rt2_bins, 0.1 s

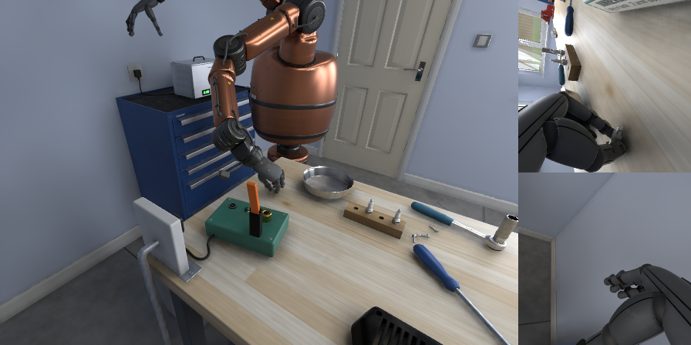R 583 105 405, 0 0 -100, 100 0 0, 81, tips 13 -10 103, 18 89 104, 3 90 105, -11 90 102. L 197 569 13, -26 -33 -91, 80 -60 0, 0, tips 13 -28 104, 14 -46 106, 5 -37 60, -8 -34 54. Camera 341 1202 447, -13 -85 -50, -99 15 1

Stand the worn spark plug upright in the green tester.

0 128 128 128 128 128 128 0 128 128 128 128 128 128 128 128 128 128 128 128 128 128 128 128 128 128 255 128 128 128 128 128 128 128 128 127 128 128 128
